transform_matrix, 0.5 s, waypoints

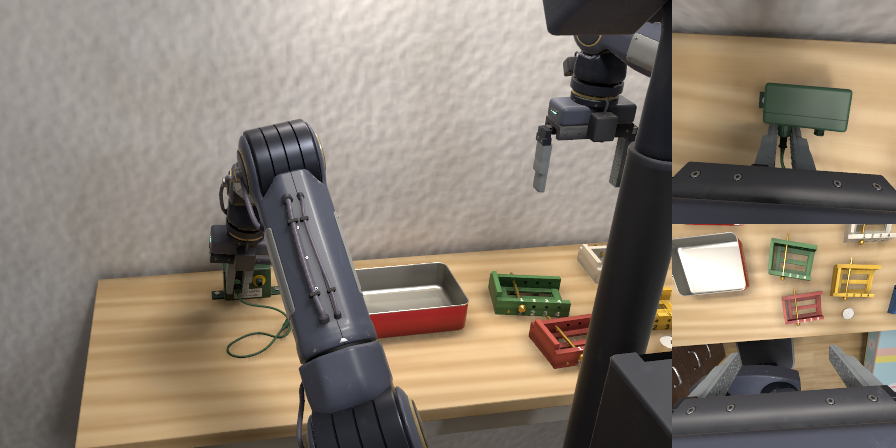R 404 -188 322, 0 0 -100, 0 -100 0, 110. L 628 295 43, 21 12 -97, 0 -99 -12, 15. Base. Camera -542 376 798, 86 -19 -47, -20 -98 3
right matrix: 1.000 -0.001 -0.002 0.404 -0.001 -1.000 -0.001 -0.188 -0.002 0.001 -1.000 0.322; gripper: 0.110
left matrix: 0.978 -0.003 0.210 0.628 -0.029 -0.992 0.121 0.295 0.207 -0.125 -0.970 0.043; gripper: 0.015
base: 0.000 0.000 0.000

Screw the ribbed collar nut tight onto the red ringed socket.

right matrix: 1.000 -0.001 -0.001 0.404 -0.001 -1.000 0.000 -0.189 -0.001 0.000 -1.000 0.322
left matrix: 0.977 -0.011 0.213 0.628 -0.148 -0.754 0.640 0.289 0.153 -0.657 -0.738 0.041; gripper: 0.009
